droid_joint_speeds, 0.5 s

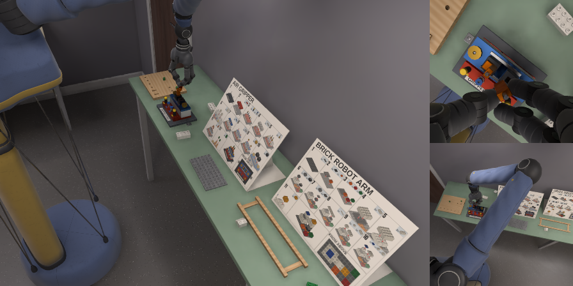R joints 112 43 -136 117 -50 4 -129, 657 -256 193, -1 12 -99, 29 -95 -11, 0, tips 0 -13 176, 15 16 179, -15 2 175. Torso joints 912. Base. Camera -207 -1364 1004, 54 54 -65, 73 -69 4

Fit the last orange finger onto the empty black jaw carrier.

[-0.28, 0.15, 0.28, -0.02, -0.15, -0.17, -0.90, 1.00, 0.000, 0.000, 0.000, 0.000, 0.000, 0.000, 0.000, 0.000, 0.000, -0.004, 0.000, 0.000, 0.000]
